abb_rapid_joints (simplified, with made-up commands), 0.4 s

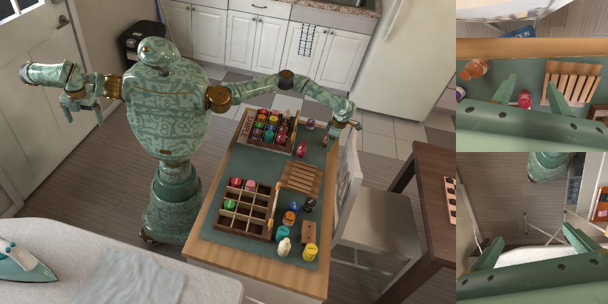R joints 135 56 -89 118 -107 139 -165, 331 -245 337, 0 0 -100, 0 100 0, 110. L joints 69 121 -80 64 140 -100 -139, 82 778 149, 2 -1 -100, 91 -40 2, 57. Torso joints 360. Base. Camera 1227 353 1149, -71 -3 -70, -11 99 6
T_ROB_R: MoveAbsJ [134.9,56.3,-88.5,118.1,-106.6,138.8,-164.9], v10, fine, tool0;
T_ROB_R: g_MoveTo 110.0;
T_ROB_L: MoveAbsJ [68.7,120.6,-79.9,64.1,140.5,-100.5,-139.3], v10, fine, tool0;
T_ROB_L: g_MoveTo 57.4;
Set_torso [360.4];
Set_base [0.0,0.0,0.0];

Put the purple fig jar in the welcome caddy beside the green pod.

T_ROB_L: MoveAbsJ [74.4,130.2,-89.3,61.7,141.3,-99.0,-141.3], v300, fine, tool0;
